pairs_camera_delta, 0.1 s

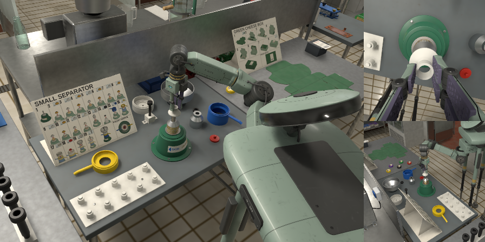R -31 -68 1420, -8 75 65, 60 -49 63, 25. Base. Camera 1130, 8 -76 -65

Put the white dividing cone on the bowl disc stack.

position x=-1 y=+3 z=+3 grip=-5 | base forward=+0 left=+0 turn_left=+0.0
